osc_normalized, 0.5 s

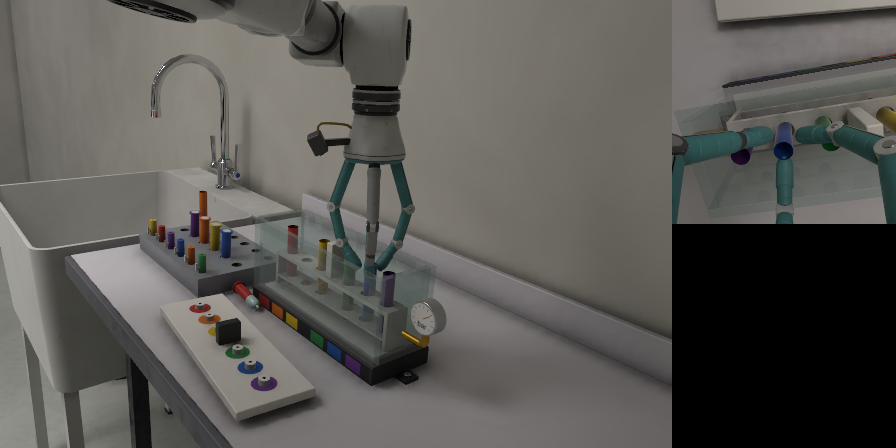R 493 -516 130, 1 -3 -100, 82 57 0, 22, tips 0 -18 199, 15 10 199, -15 9 199. Base. Camera -109 -895 411, 77 56 -30, 60 -80 5

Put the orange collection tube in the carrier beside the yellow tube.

[0.018, 0.053, 0.225, 0.000, 0.000, 0.000, 0.74, 0.000, 0.000, 0.000, -0.003, -0.009, 0.000, 0.001, -0.010, 0.002, 0.000, 0.000, 0.000]
